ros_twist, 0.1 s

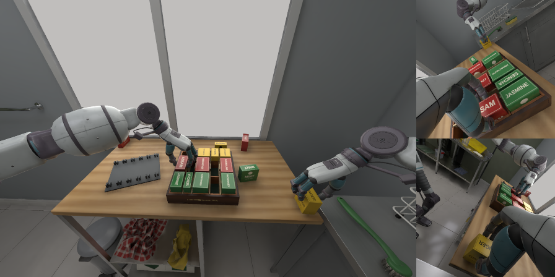R 552 -360 980, 1 0 -100, 5 100 0, 54, tips 21 21 153, 30 95 155, 6 95 155. L 690 136 997, -1 0 -100, 1 100 0, 39, tips 21 -28 153, 30 -87 154, 5 -88 154. Base. Head 2 32. Camera 223 3 1422, 85 3 -53, 3 -100 0

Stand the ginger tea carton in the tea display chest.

right_twist: {linear: {x: -0.001, y: 0.009, z: -0.009}, angular: {x: 0.00, y: 0.00, z: 0.00}}
right_gripper: {position: 0.052}
right_thumb: {thumb_x: 0.001, thumb_y: 0.033, thumb_z: 0.000}
right_index: {index_x: 0.000, index_y: -0.017, index_z: 0.000}
right_middle: {middle_x: 0.000, middle_y: 0.000, middle_z: 0.000}
left_twist: {linear: {x: 0.000, y: 0.000, z: 0.000}, angular: {x: 0.00, y: 0.00, z: 0.00}}
left_gripper: {position: 0.024}
left_thumb: {thumb_x: 0.000, thumb_y: 0.000, thumb_z: 0.000}
left_index: {index_x: 0.000, index_y: 0.000, index_z: 0.000}
left_middle: {middle_x: 0.000, middle_y: 0.000, middle_z: 0.000}
cmd_vel: {linear: {x: 0.000, y: 0.000}, angular: {z: 0.00}}
head: {pan: 0.00, tilt: 0.00}
